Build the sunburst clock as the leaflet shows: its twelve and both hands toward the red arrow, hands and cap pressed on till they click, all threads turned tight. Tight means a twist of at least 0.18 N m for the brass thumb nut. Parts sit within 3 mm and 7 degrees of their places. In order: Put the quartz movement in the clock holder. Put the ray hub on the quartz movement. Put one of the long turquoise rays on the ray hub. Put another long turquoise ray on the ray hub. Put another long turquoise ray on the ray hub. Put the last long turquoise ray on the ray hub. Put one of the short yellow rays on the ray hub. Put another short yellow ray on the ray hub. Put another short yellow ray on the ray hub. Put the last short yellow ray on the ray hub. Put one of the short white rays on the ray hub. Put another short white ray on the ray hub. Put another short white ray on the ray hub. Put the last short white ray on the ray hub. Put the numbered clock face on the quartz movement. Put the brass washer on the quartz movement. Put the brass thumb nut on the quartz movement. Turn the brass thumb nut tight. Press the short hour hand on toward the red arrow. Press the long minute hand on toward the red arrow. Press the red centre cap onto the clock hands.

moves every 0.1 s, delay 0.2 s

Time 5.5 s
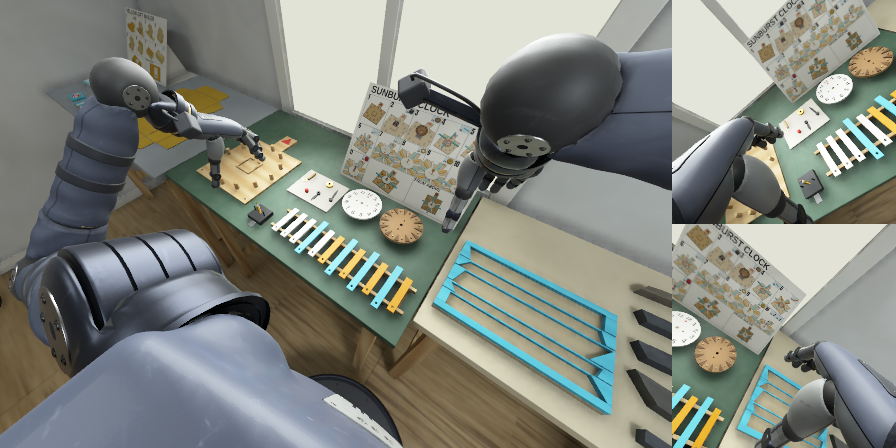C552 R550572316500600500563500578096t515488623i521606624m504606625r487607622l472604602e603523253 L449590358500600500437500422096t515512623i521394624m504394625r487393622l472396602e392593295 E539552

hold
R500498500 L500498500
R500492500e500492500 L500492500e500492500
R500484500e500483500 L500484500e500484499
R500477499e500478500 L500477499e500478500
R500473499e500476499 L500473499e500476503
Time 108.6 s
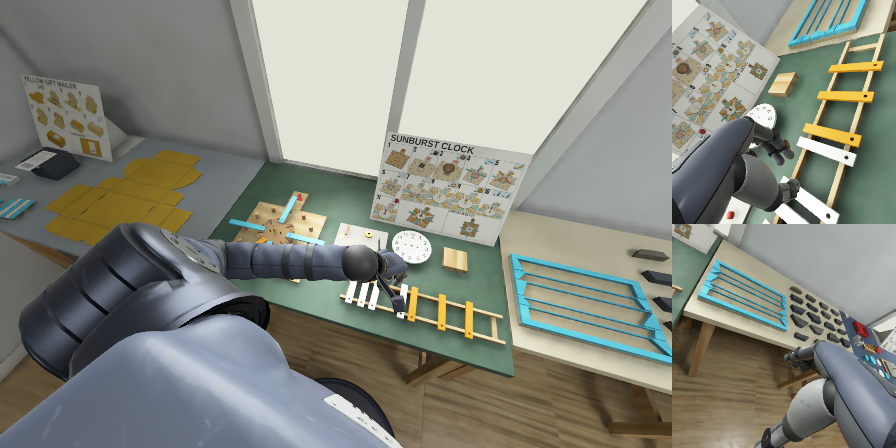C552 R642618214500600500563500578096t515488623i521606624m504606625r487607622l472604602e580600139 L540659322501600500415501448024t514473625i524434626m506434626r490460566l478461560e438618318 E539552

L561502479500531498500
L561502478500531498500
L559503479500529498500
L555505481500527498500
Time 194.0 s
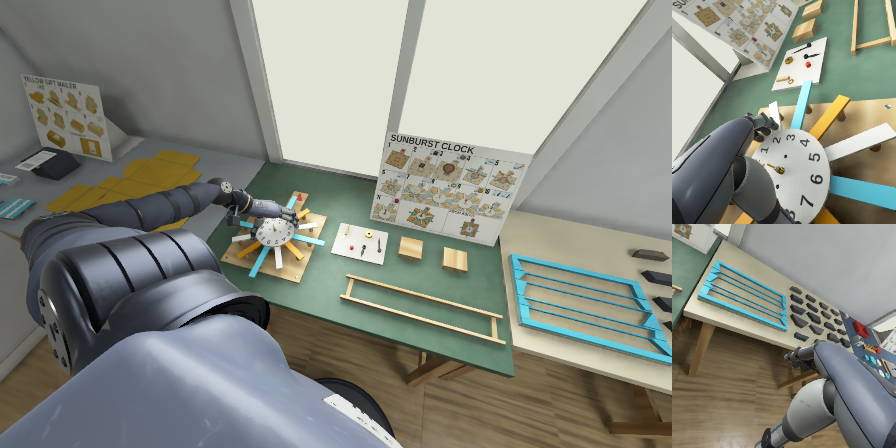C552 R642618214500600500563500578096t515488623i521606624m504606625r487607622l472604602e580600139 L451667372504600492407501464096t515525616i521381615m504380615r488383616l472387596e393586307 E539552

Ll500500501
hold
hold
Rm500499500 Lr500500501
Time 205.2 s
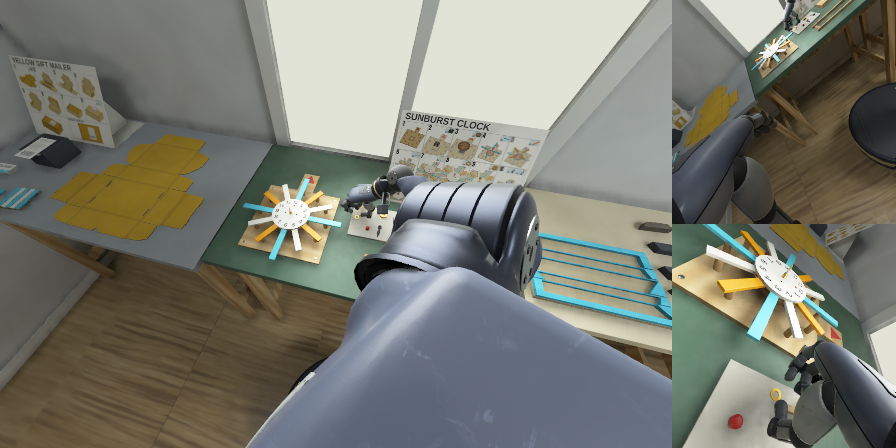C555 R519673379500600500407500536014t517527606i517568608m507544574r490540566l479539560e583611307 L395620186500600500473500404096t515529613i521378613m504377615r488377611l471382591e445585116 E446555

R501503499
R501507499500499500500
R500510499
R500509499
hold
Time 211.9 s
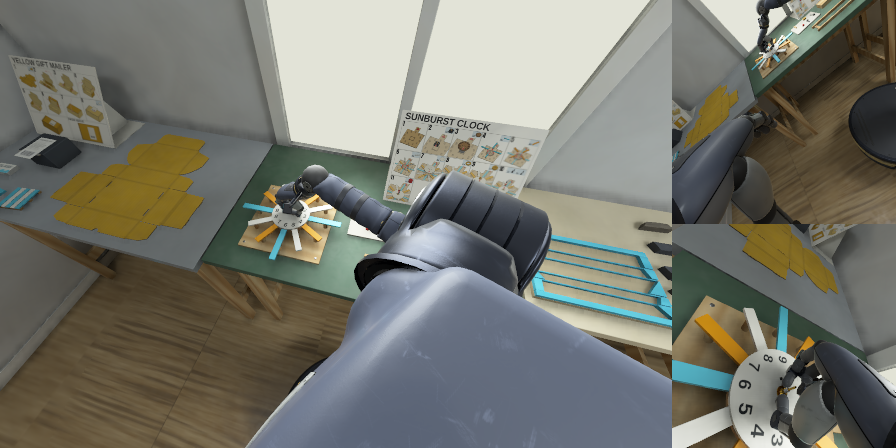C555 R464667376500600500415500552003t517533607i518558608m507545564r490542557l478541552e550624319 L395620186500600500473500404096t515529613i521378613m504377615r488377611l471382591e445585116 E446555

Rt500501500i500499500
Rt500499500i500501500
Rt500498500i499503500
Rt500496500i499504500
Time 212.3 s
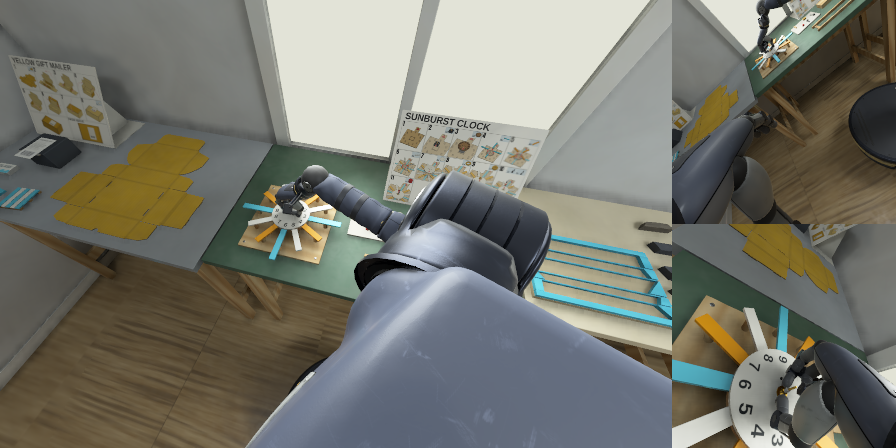C555 R464667376500600500415500552004t517533607i518558608m507545564r490542557l478541552e550624319 L395620186500600500473500404096t515529613i521378613m504377615r488377611l471382591e445585116 E446555

Rt500497500i499505500m500499504r500499502l500499502
Rm500500506r500499504l500499504
Rm499500506l500499503
Ri500501500m499500505
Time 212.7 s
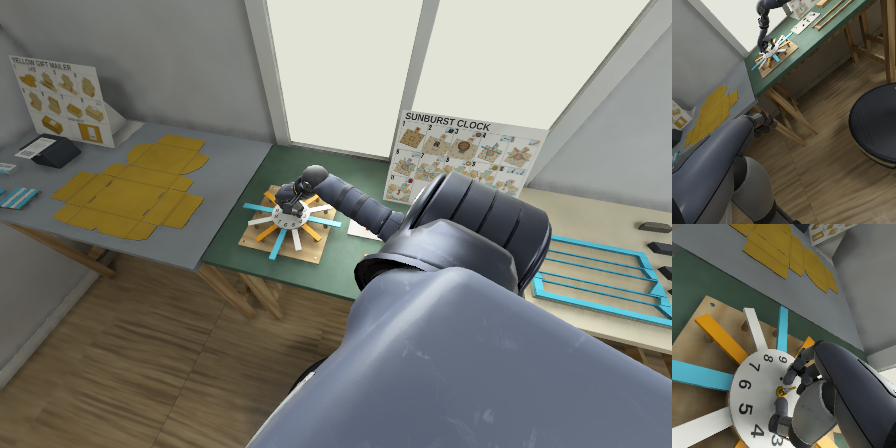C555 R464667376500600500415500552009t517529607i518563608m507544566r490541558l478540553e550624319 L395620186500600500473500404096t515529613i521378613m504377615r488377611l471382591e445585116 E446555

Rm500499504r500500502l500500502
Rm500500502r500500502
Rm500500502r500500502
Rr500500502l501500502
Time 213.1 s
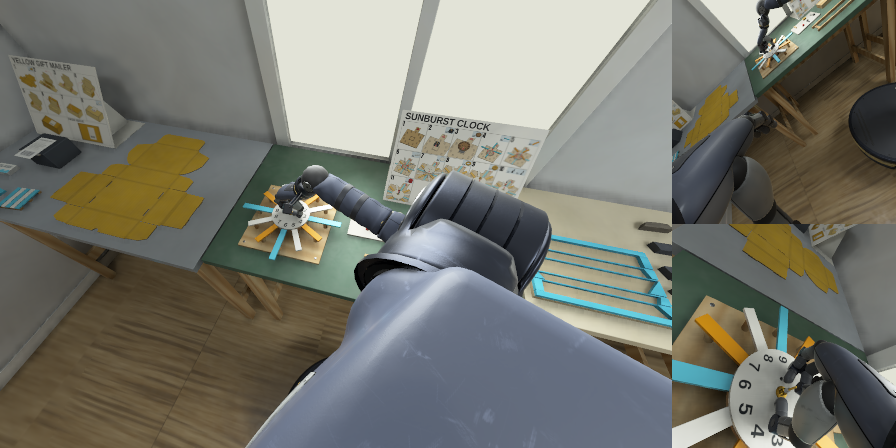C555 R464667376500600500415500552010t517529607i518565608m506544573r490541562l478540556e550624319 L395620186500600500473500404096t515529613i521378613m504377615r488377611l471382591e445585116 E446555

R500499500t500496500i500504500r500500502
R501490500t499492501i499508500r500500502
R502479500500502500500l500500501
R511474501500508500500t499496500r500499501
R523476501500515500500t500499499l500499501
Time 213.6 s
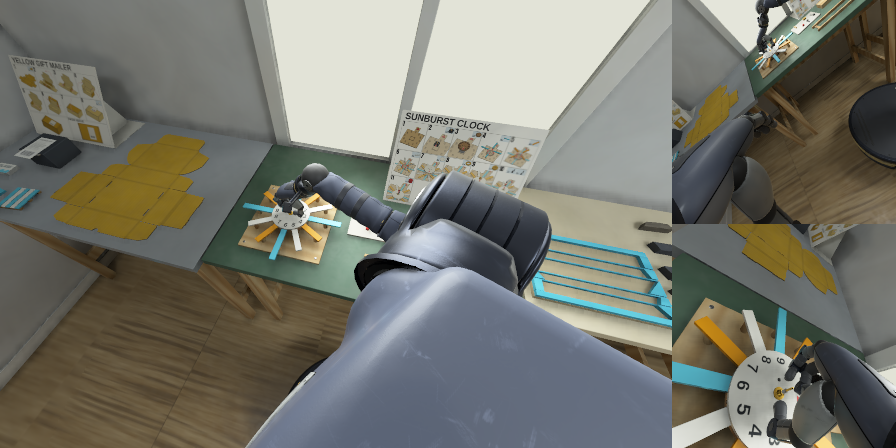C555 R464665376500600500415500552018t517524607i517570608m506544574r490541565l479540559e550623319 L395620186500600500473500404096t515529613i521378613m504377615r488377611l471382591e445585116 E446555

R540484501500526500500
R554493501500535500500
R561499502500540500500e513513457
R562502502500541500500
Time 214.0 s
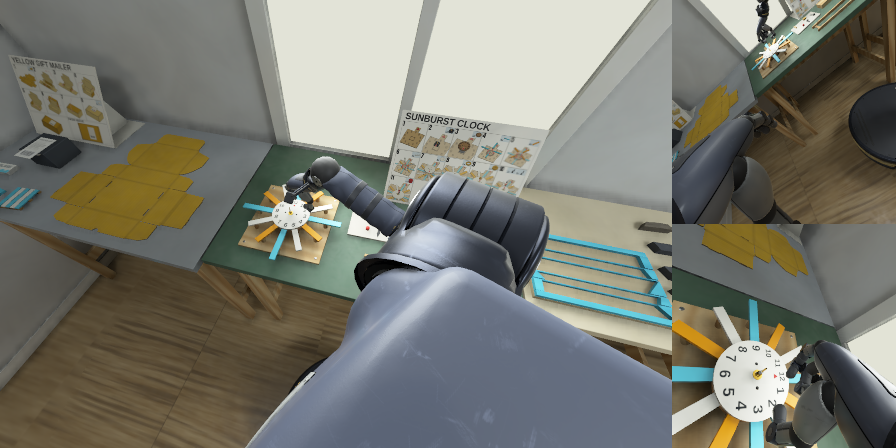C555 R477656376500600500433500575021t517522607i517573608m506544574r490540566l478539560e555624315 L395620186500600500473500404096t515529613i521378613m504377615r488377611l471382591e445585116 E446555

R562504502500541499500
R562506503500541499500
R561508503499540499500
R561510502499540499500
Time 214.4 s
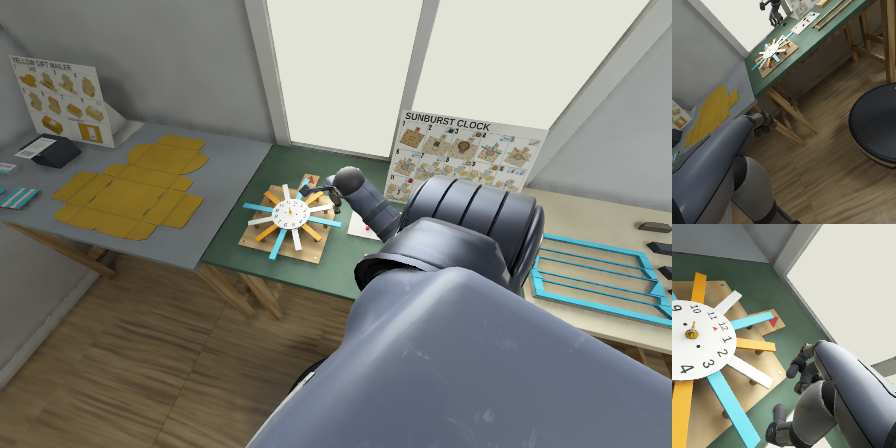C555 R503657378499600500487500599021t517522607i517573608m506544574r490540566l478539560e559629297 L395620186500600500473500404096t515529613i521378613m504377615r488377611l471382591e445585116 E446555

R561513502500540499500e489505483
R559518502500539499500e500500493
R551523502500534499500e502499498
R540526502500527499500e497501499
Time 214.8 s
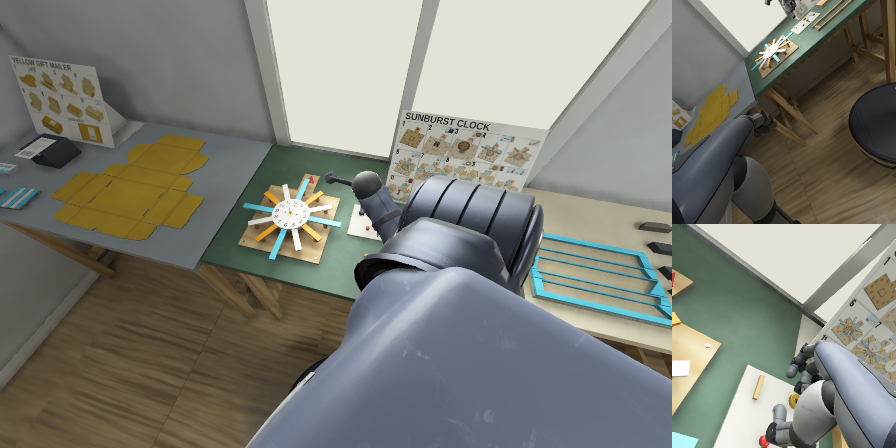C555 R528661378499600500543500590021t517522607i517573608m506544574r490540566l478539560e556631287 L395620186500600500473500404096t515529613i521378613m504377615r488377611l471382591e445586116 E446555

R523526500499516499500e501500501
R508521500e508497503
R502512500500501500500e508497503
hold
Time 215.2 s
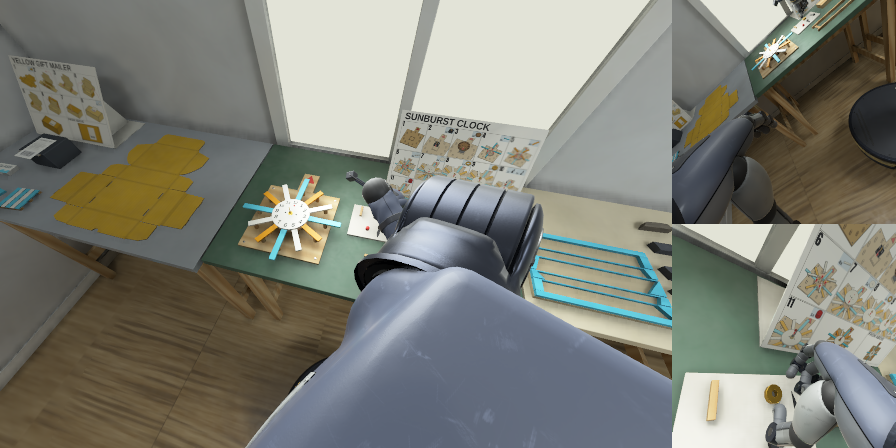C555 R543671379500600500570500571021t517522607i517573608m506544574r490540566l478539560e557631286 L395620186500600500473500404096t515529613i521378613m504377615r488377611l471382591e445585116 E446555

hold
hold
R499504501
R498508501
R499510500
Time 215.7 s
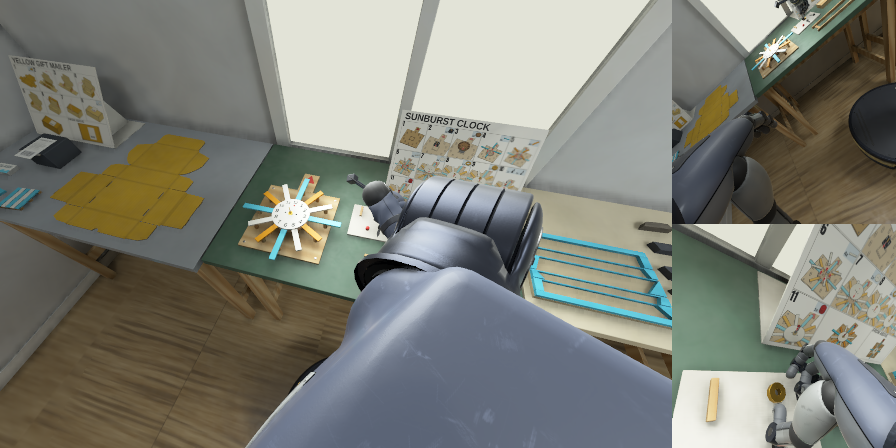C555 R543673379500600500570500571021t517522607i517573608m506544574r490540566l478539560e559630287 L395620186500600500473500404096t515529613i521378613m504377615r488377611l471382591e445585116 E446555

R499509500
hold
hold
hold
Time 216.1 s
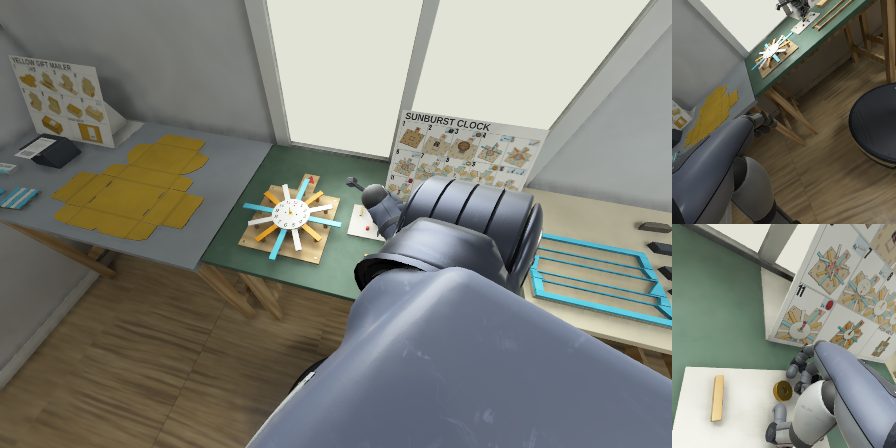C555 R542677379500600500570500571021t517522607i517572608m506544574r490540566l478539560e558631287 L395620186500600500473500404096t515529613i521378613m504377615r488377611l471382591e445585116 E446555

hold
Rt500504500i500496500
Rt501505500i501495500
hold
R500501500i500495501
Rt500501500i500495501
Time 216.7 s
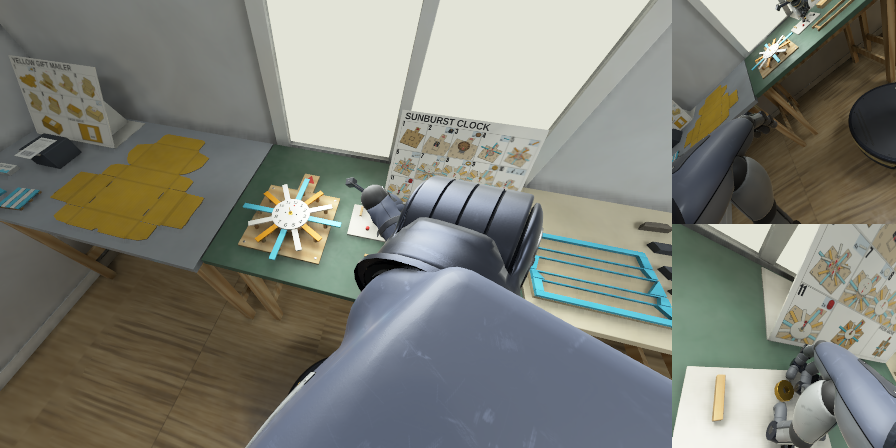C555 R542677379500600500570500571017t517525607i517570607m506544574r490540566l478539560e558631287 L395620186500600500473500404096t515529613i521378613m504377615r488377611l471382591e445585116 E446555

Rt500501500
Ri500499500
Rt500500499i501498499m500500499l501500499
Rt500502498i501497498m500500497r500500497l501500497
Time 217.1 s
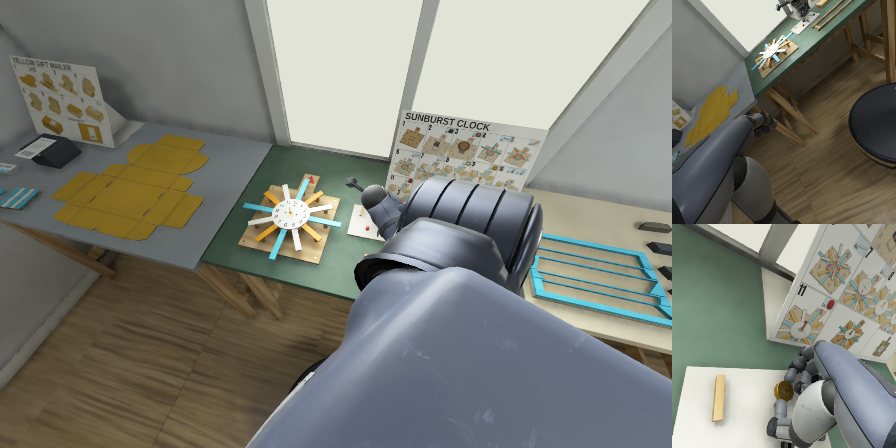C555 R542677379500600500570500571013t517527607i517565608m506544574r490540566l478539560e558631287 L395620186500600500473500404096t515529613i521378613m504377615r488377611l471382591e445585116 E446555

hold
Rt500504499i500496499m500500497r500500497
Rt500502500i500497500m500500497r500500497l501501497
Rt500501500i500498500m500500497
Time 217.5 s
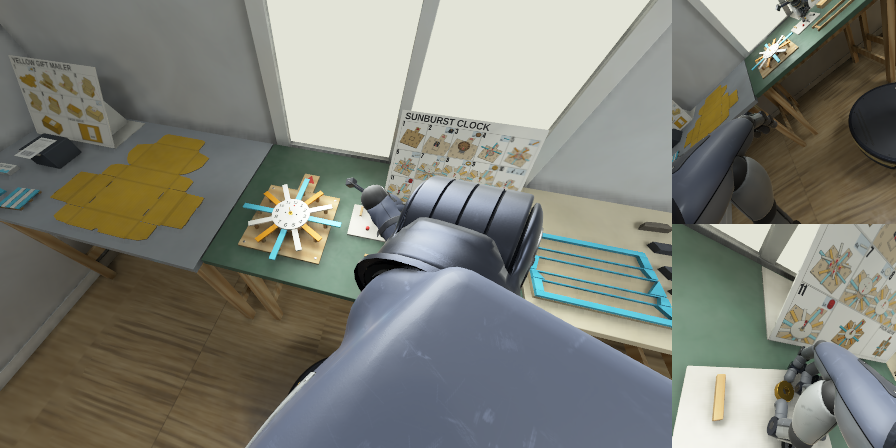C555 R542677379500600500570500571011t517528606i518564607m506544572r490540564l479539557e558631287 L395620186500600500473500404096t515529613i521378613m504377615r488377611l471382591e445585116 E446555

Rm500500497r500501498l500501498
R500497500
R500494500r500502499
R501492501
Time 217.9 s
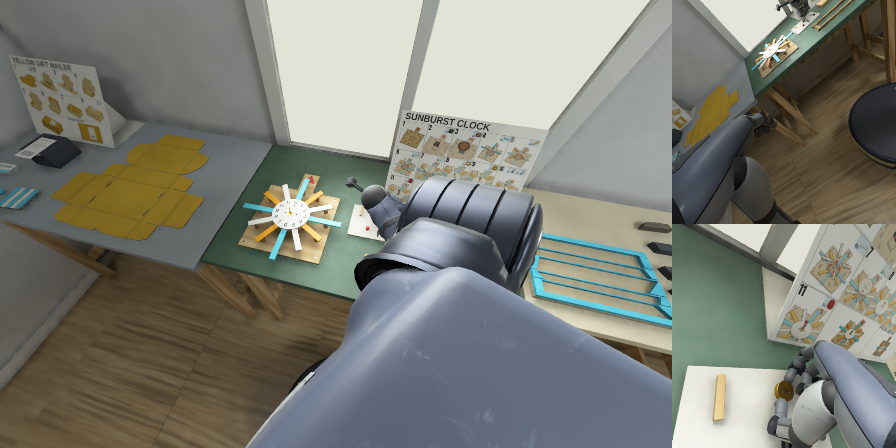C555 R542677379500600500570500571011t518528606i518565607m506544568r490540561l479540555e558631287 L395620186500600500473500404096t515529613i521378613m504377615r488377611l471382591e445585116 E446555

R500492501
R500494500
hold
hold
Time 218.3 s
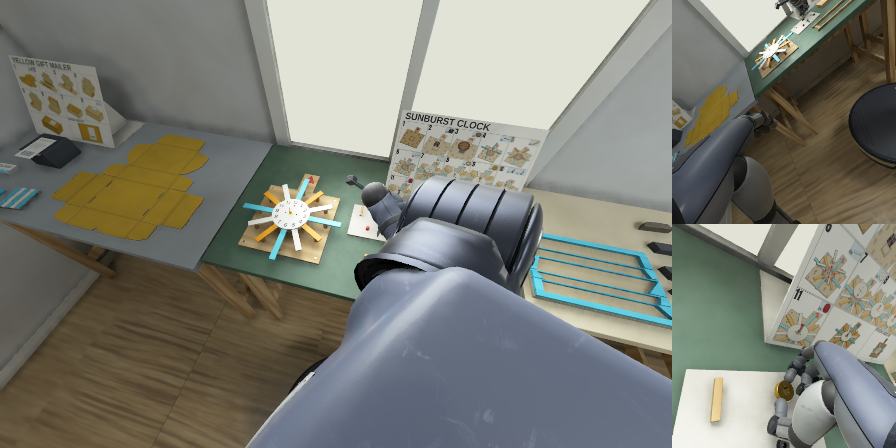C555 R542674379500600500570500571011t518528606i518565608m506544567r490542560l479540554e558631287 L395620186500600500473500404096t515529613i521378613m504377615r488377611l471382591e445585116 E446555

hold
R494490500500498499500
R486480499500495499500
R469475499500488500500e500499508
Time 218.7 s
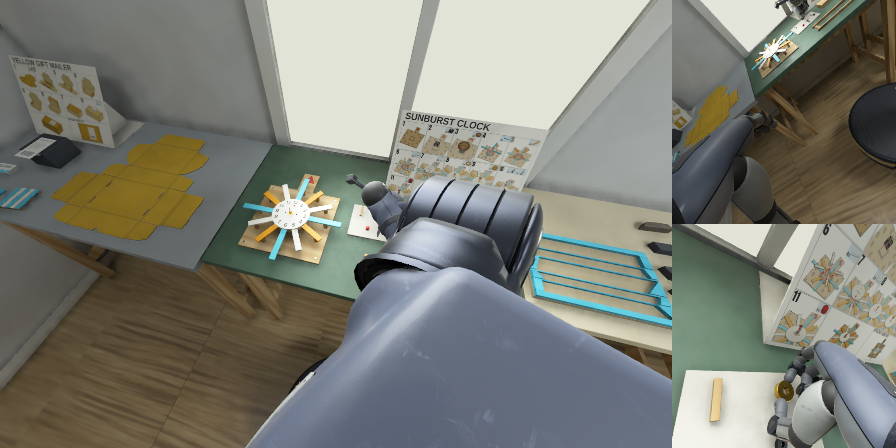C555 R542673379500600500570500571011t518528606i518565608m506544567r490542560l479540554e558631287 L395620186500600500473500404096t515529613i521378613m504377615r488377611l471382591e445585116 E446555

R453476497500480500500e501499511
R444480497500470500500e505496512
R443485497500462500500e512493514
R450490497499456501500
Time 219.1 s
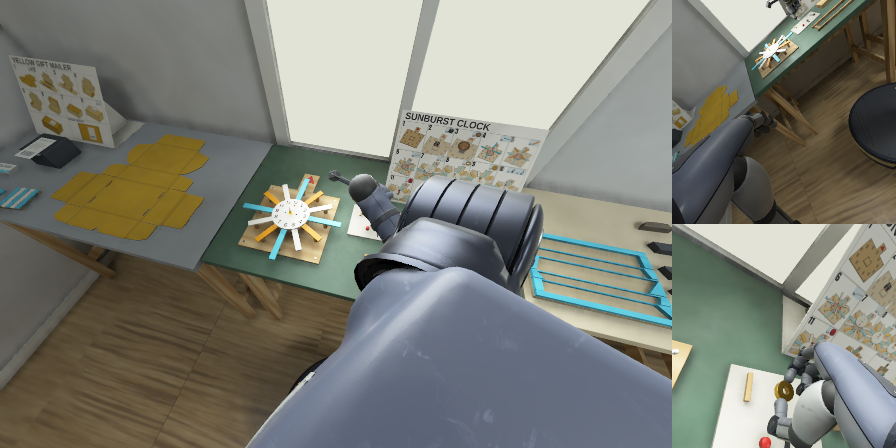C555 R527663378501600500553499585011t518528606i518565608m506544567r490542560l479540554e558630290 L395620186500600500473500404096t515529613i521378613m504377615r488377611l471382591e445585116 E446555

R458493497499453501500i500497499
R464495498500452501500t500502499i500495498
R468496499500453501500t500503499m500500499r499500499l500501499
R472497499500453501500i501495498m500500498r499500498
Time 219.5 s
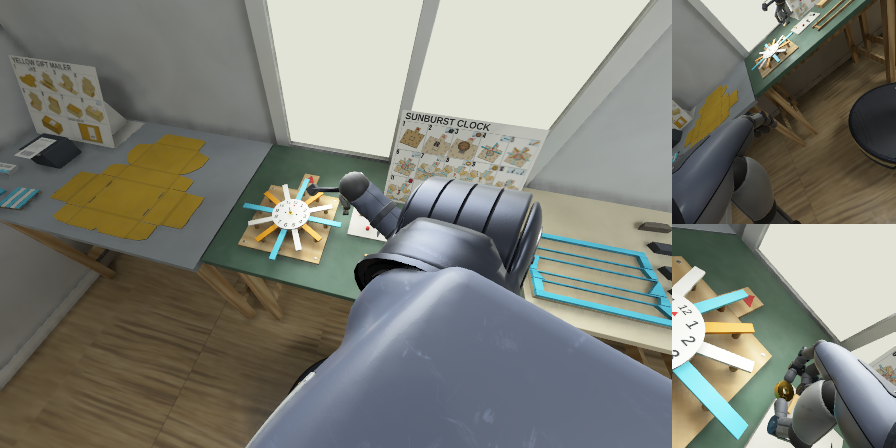C555 R507659377501600500491500600011t518528606i518565608m506544567r490542560l479540554e565626297 L395620186500600500473500404096t515529613i521378613m504377615r488377611l471382591e445585116 E446555

R474497499500453501500r500501498l500501498
R476497499499453501500m500501498
R478498499499452501500
R479498500499453501500
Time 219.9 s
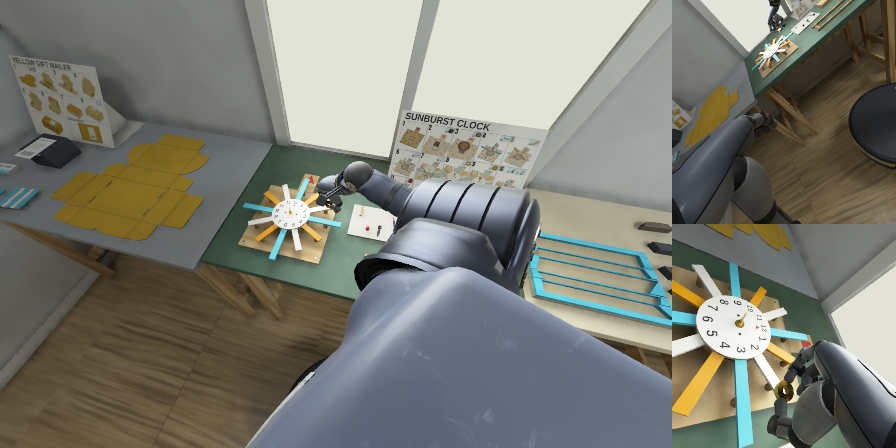C555 R495658376502600500429501571011t518528606i518564608m506544565r490542558l478541553e576614312 L395620186500600500473500404096t515529613i521378613m504377615r488377611l471382591e445585116 E446555

R480497501500453502500e486475540
R480497501500453502500e474491531
R480498500499453501500e464501526
R481498500499453501500e456505524
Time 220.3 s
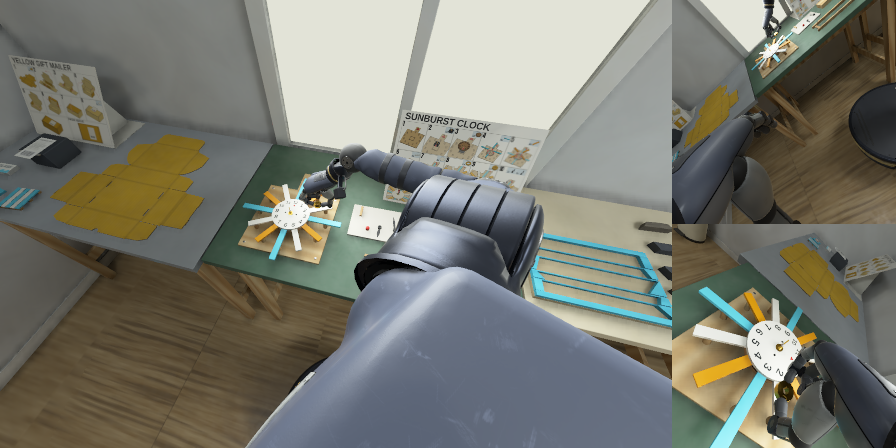C555 R486658375501600500400501509011t518528606i518564608m506545564r490543558l478541552e576599331 L395620186500600500473500404096t515529613i521378613m504377615r488377611l471382591e445585116 E446555

R481498500499453501500e450506522
R482499500500453501500
R482499499500453500500
R482499499500453500500
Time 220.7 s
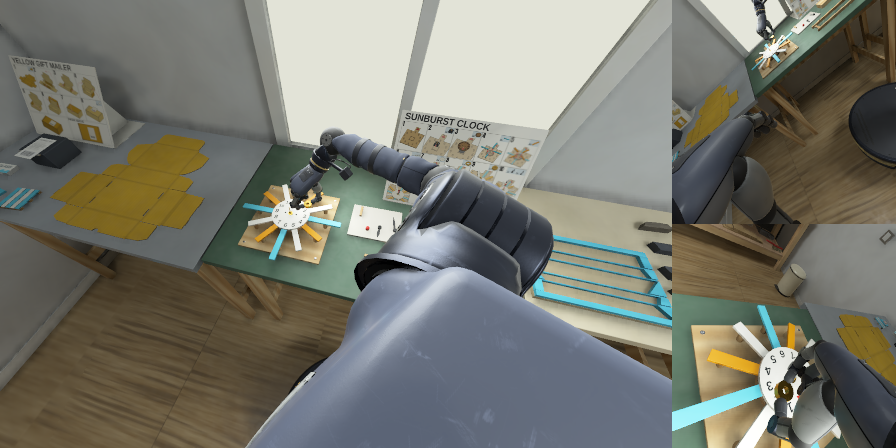C555 R478657375500600500418500443011t518528606i518564608m506545564r490543558l478541552e558601341 L395620186500600500473500404096t515529613i521378613m504377615r488377611l471382591e445585116 E446555

R482498499500453500500
R483499499500453500500
R484500499501454499500
R485500499501457499500
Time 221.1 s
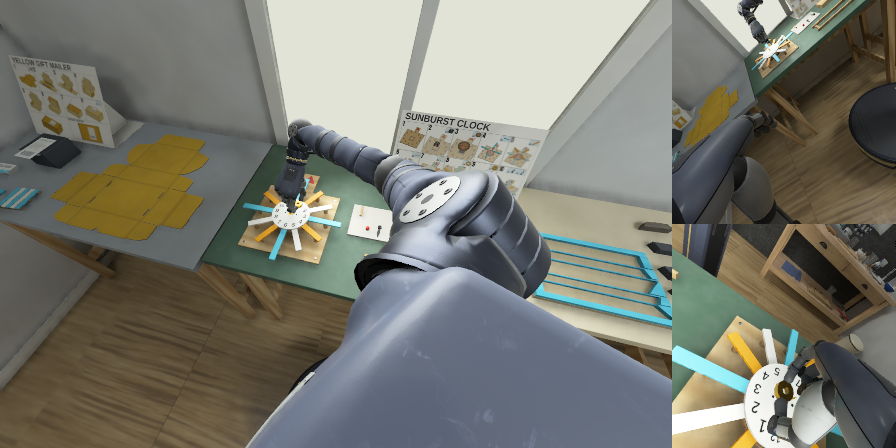C555 R470657375499600499473499404011t518528606i518564608m506545564r490543558l478541552e534600348 L395620186500600500473500404096t515529613i521378613m504377615r488377611l471382591e445585116 E446555

R487501499501461499500
R491505499500473500500e472489500
R495508500500485500500e484492500
R499506501
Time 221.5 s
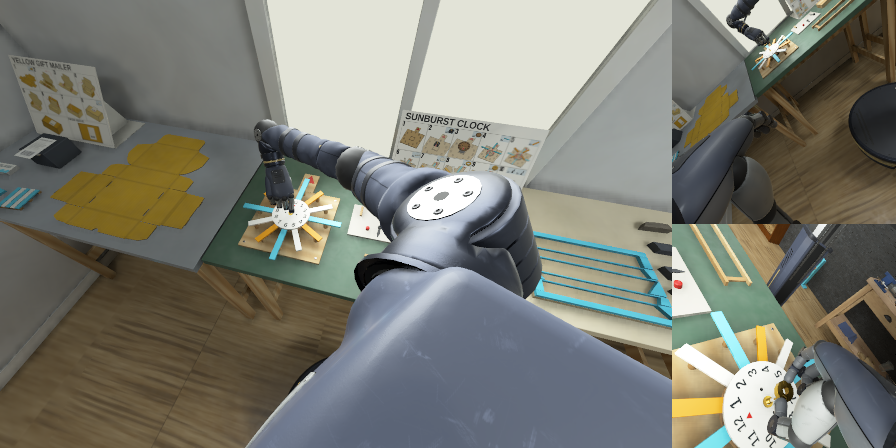C555 R464657374500600500532500405011t518528606i518564608m506545564r490543558l478541552e513595349 L395620186500600500473500404096t515529613i521378613m504377615r488377611l471382591e445585116 E446555

hold
hold
hold
R500506500
R500513500
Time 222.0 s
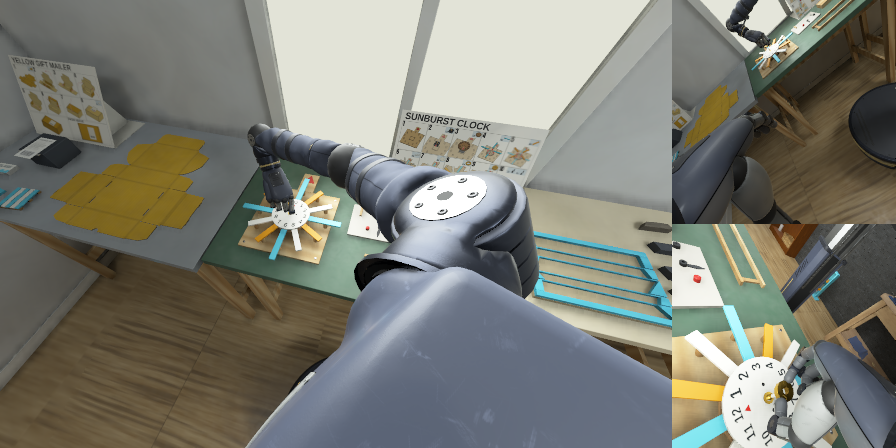C555 R463659374500600500539500408011t518528606i518564608m506545564r490543558l478541552e508593349 L395620186500600500473500404096t515529613i521378613m504377615r488377611l471382591e445585116 E446555

R500515499
R500512500
R500508500
R500505500
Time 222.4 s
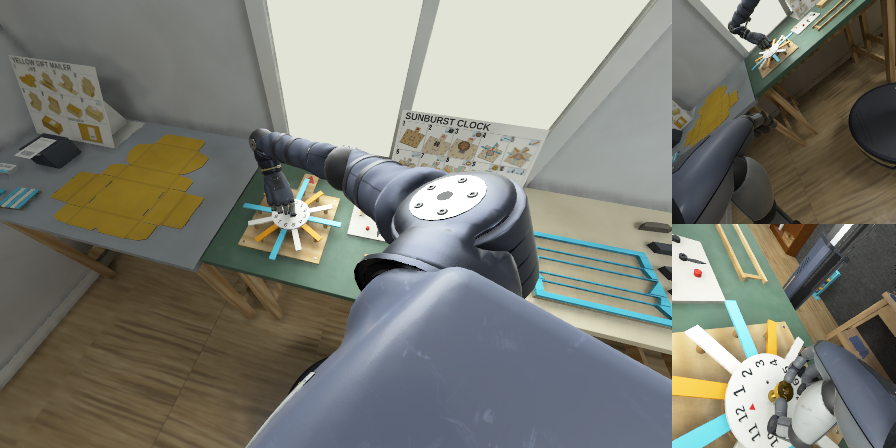C555 R464663374500600500539500408011t518528606i518564608m506545564r490543558l478541552e506594348 L395620186500600500473500404096t515529613i521378613m504377615r488377611l471382591e445585116 E446555

hold
hold
hold
R500500500
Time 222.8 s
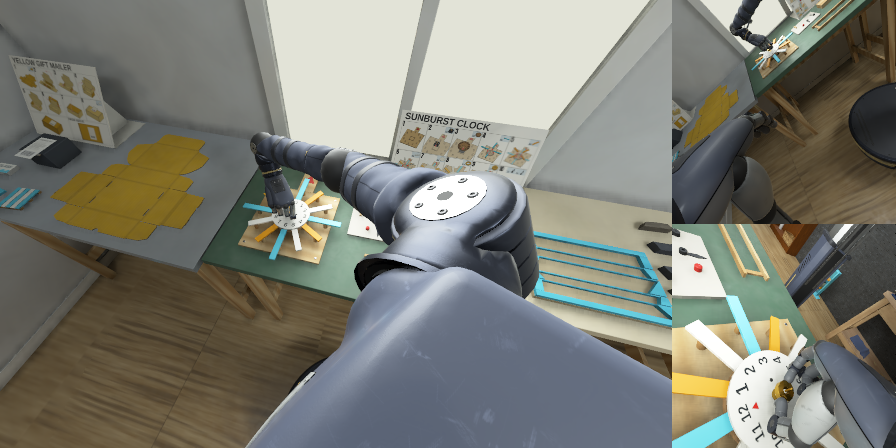C555 R463665375500600500539500408011t518529606i518564608m506545564r490543558l478541552e505594348 L395620186500600500473500404096t515529613i521378613m504377615r488377611l471382591e445585116 E446555

R501499501
R501501501
R500503501
hold
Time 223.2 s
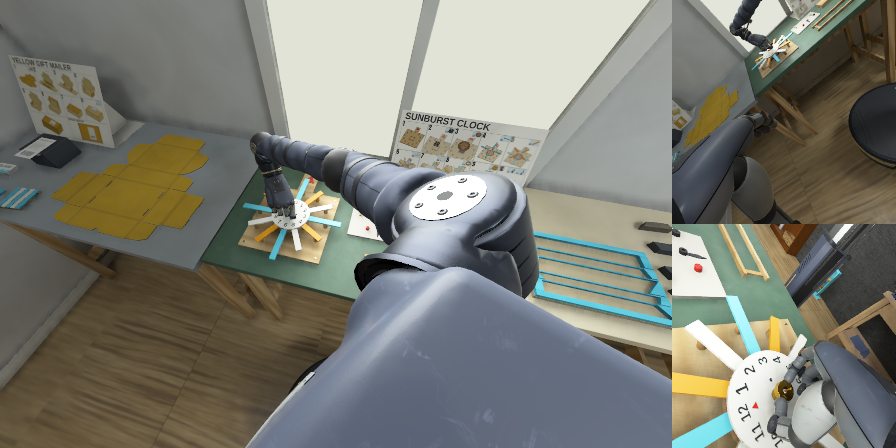C555 R463665375500600500539500408011t518529606i518564608m506545564r490543558l478541552e505594348 L395620186500600500473500404096t515529613i521378613m504377615r488377611l471382591e445585116 E446555

hold
hold
R500501500
R500503500
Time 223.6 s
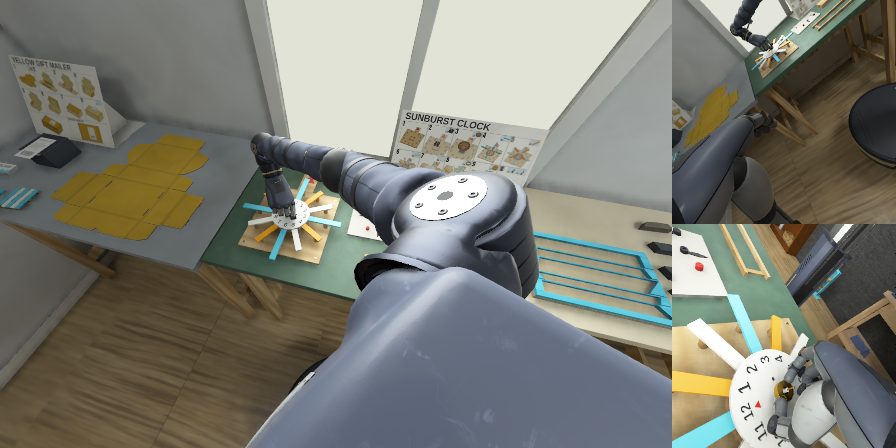C555 R464666375500600500539500408011t518528606i518564608m506545564r490543558l478541552e504594347 L395620186500600500473500404096t515529613i521378613m504377615r488377611l471382591e445585116 E446555

hold
hold
hold
R500502500500511500500
R500502499500524500500
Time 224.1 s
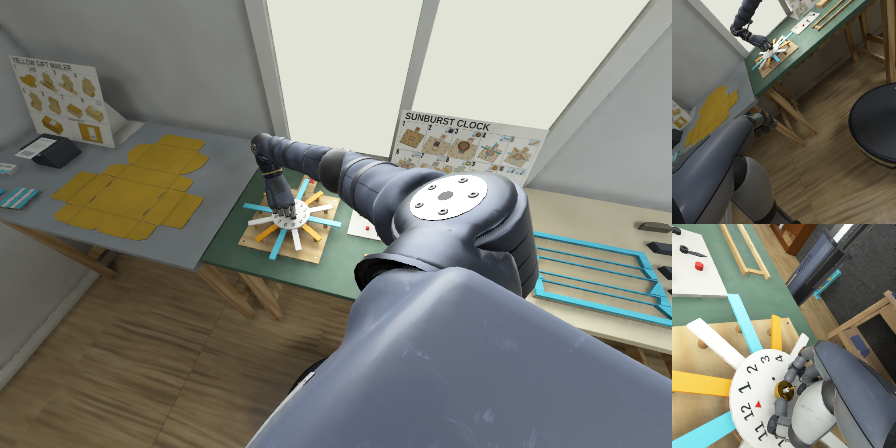C555 R463666375500600500539500408011t518529606i518564607m506545564r490543558l478541552e504594347 L395620186500600500473500404096t515529613i521378613m504377615r488377611l471382591e445585116 E446555

R500502500500539500500
R500502500500550500500
R501502501500555500500
R501502501500556500500e561516495
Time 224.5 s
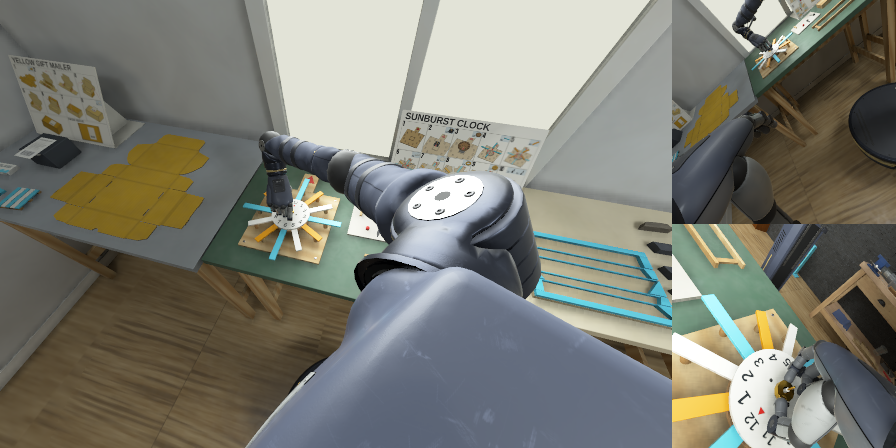C555 R463666375500600500508500400011t518528606i518564607m506545564r490543558l478541552e510596348 L395620186500600500473500404096t515529613i521378613m504377615r488377611l471382591e445585116 E446555

R501502501500557501500
R501502502500557501500
R501501502500557501500
R501501501500556501500e548507482
